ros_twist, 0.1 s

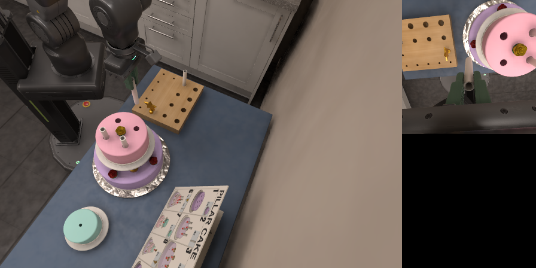R 333 -297 320, 0 1 -100, -50 -87 -1, 14. Base. Camera 427 -753 869, 14 46 -88, 99 -9 11

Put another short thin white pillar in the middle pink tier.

twist: {linear: {x: -0.129, y: -0.155, z: 0.082}, angular: {x: 0.00, y: 0.00, z: 0.00}}
gripper: {position: 0.008}
cmd_vel: {linear: {x: 0.000, y: 0.000}, angular: {z: 0.00}}
